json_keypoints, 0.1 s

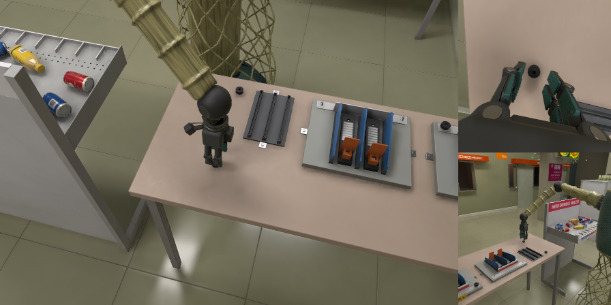R 748 -531 64, -1 0 -100, -67 74 0, 45. Base. Camera 1289 -841 990, -47 31 -83, 54 84 1
{"arm": {"points": [748.4, -531.4, 183.9, 769.6, -555.5, 63.8, 725.8, -507.5, 64.1]}, "base": [0.0, 0.0, 0.000]}

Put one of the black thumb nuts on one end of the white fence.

{"arm": {"points": [747.9, -532.8, 174.2, 769.2, -556.8, 54.1, 725.3, -508.8, 54.4]}}
